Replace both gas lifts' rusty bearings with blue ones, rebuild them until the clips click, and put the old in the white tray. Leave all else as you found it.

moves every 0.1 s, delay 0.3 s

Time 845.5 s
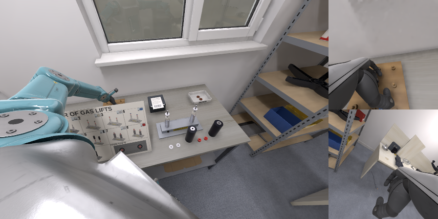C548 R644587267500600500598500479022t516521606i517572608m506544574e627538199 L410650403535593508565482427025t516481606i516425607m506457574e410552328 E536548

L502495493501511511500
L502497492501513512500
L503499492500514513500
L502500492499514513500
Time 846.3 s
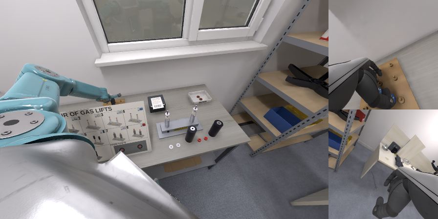C548 R644587267500600500598500479022t516521606i517572608m506544574e627538199 L410648398512599503547497412025t516481606i516425607m506457574e406548325 E536548

hold
L500501499
hold
hold
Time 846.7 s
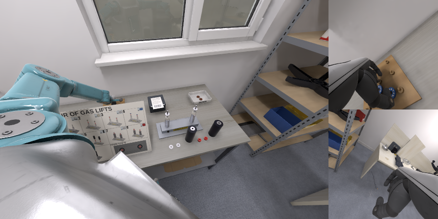C548 R644587267500600500598500479022t516521606i517572608m506544574e627538199 L411650396500600500534500406025t516481606i516425607m506457574e406549325 E536548

L501497495500497500500
L501495489500494500500
L501498487500492500500
L501504489500493499500
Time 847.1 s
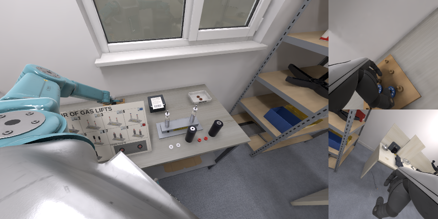C548 R644587267500600500598500479022t516521606i517572608m506544574e627538199 L411651395499600500534500406025t516481606i516425607m506457574e406549325 E536548

L500505493
L500502497500498500500
hold
hold
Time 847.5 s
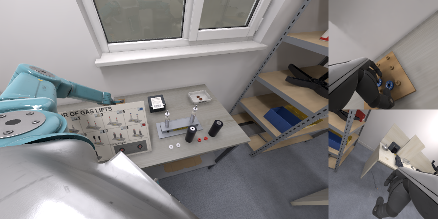C548 R644587267500600500598500479022t516521606i517572608m506544574e627538199 L411651391500600500543500410025t516481606i516425607m506457574e404548324 E536548

hold
L500504501t501496500i501505500
L500507501
L500510500i500505500
L501512500t500498500i500505500
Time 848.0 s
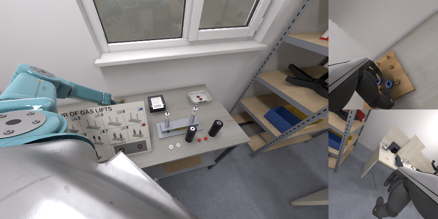C548 R644587267500600500598500479022t516521606i517572608m506544574e627538199 L411651390500600500544500410025t516481606i516425607m506457574e404548324 E536548

L500510500t500498500i500505500
L500506500t500497500i500505500
Lt500497500i500505500
Lt500497500i500505500
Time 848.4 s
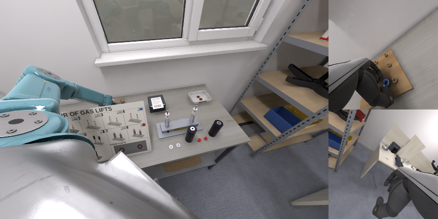C548 R644587267500600500598500479022t516521606i517572608m506544574e627538199 L411654390500600500544500410018t517477606i517431607m506457574e406550325 E536548

Lt501497500i501505500
Lt500500499i500501500
Lt500497498i500503498m500500498
Lt500493497i501506496m500500497
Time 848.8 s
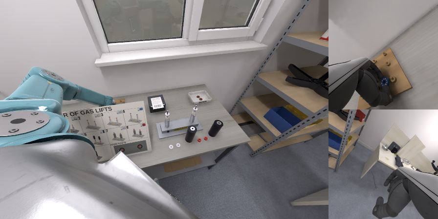C548 R644587267500600500598500479022t516521606i517572608m506544574e627538199 L411656390500600500544500410011t517473607i518437608m506457574e407551326 E536548

Lt500492497i501507496m500500497
L500500500t501492497i502510496m500500497
L500498500m500500497
L500495500m500500497
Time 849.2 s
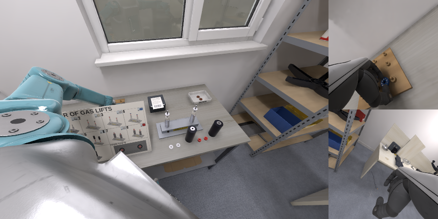C548 R644587267500600500598500479022t516521606i517572608m506544574e627538199 L411656390500600500544500410010t517472606i518437608m506457573e407551325 E536548

L500489500i502510495m500500497
L500484500
L500481500m500500497
L503480501
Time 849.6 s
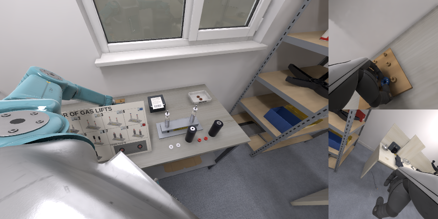C548 R644587267500600500598500479022t516521606i517572608m506544574e627538199 L411655390500600500544500410010t518472607i518437609m506457569e406550325 E536548

L512478505500501500500t499493496m500500497
L524477509
L538479514500501500500
L546482517500502500500m500499499
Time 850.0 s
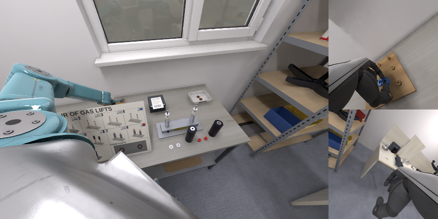C548 R644587267500600500598500479022t516521606i517572608m506544574e627538199 L412647390500600500544500410009t518471607i519437609m506456566e402546322 E536548

L550483517
L550482514500502500500
L551480508500503500500
L550477502500503500500
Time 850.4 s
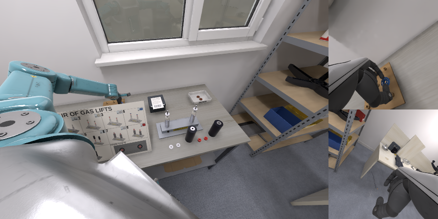C548 R644587267500600500598500479022t516521606i517572608m506544574e627538199 L425639396500600500542500409010t518471607i519437609m506456564e405545325 E536548

L549474496500503500500e514493510
L546473490500503500500
L545472486
L544471484500502500500
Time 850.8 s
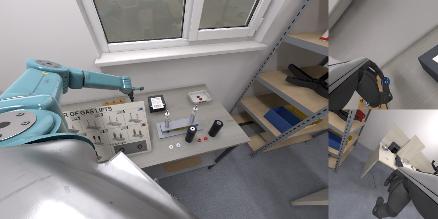C548 R644587267500600500598500479022t516521606i517572608m506544574e627538199 L446630399500600500539500408010t518471607i519437609m506456563e412546330 E536548

L544471483500503500500
L543471482500504500500
L542472478500503500500e517490509
L541475474499503500500
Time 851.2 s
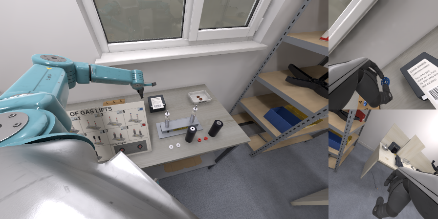C548 R644587267500600500598500479022t516521606i517572608m506544574e627538199 L465619394500600500536500407010t518471607i519437609m506456563e417543334 E536548

L539478469499504500500
L536483463499505500500
L533486458500506500500
L530489455500506500500e518496506
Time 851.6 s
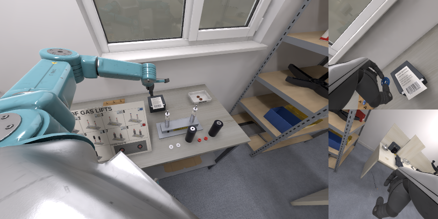C548 R644587267500600500598500479022t516521606i517572608m506544574e627538199 L483607385500600501531501405010t518471607i519437609m506456563e424540337 E536548

L528492454500505500500e522496507
L526495455499505500500e525499506
L521501463499505500500e521502505
L515505474
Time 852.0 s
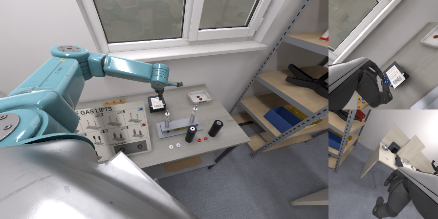C548 R644588267500600500598500479022t516521606i517572608m506544574e627538199 L497601368500600501523501403010t518471607i519437609m506456563e431539340 E536548

L507508486
L503506496
L500504500
L500502500500501500500
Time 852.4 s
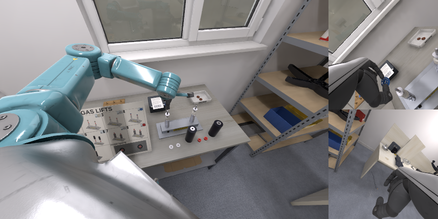C548 R645588267500600500598500479022t516521606i517572608m506544574e627539199 L506601353500600500517500402010t518471607i519437609m506456563e440539342 E536548

L500501500
hold
hold
L498503500
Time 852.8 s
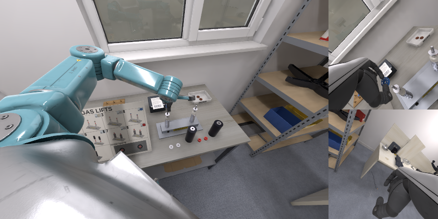C548 R645588267500600500598500479022t516521606i517572608m506544574e627539199 L507603352500600500517500401010t518471607i519437609m506456563e441540342 E536548

L498506500
L498509499
L499511500
L500513500
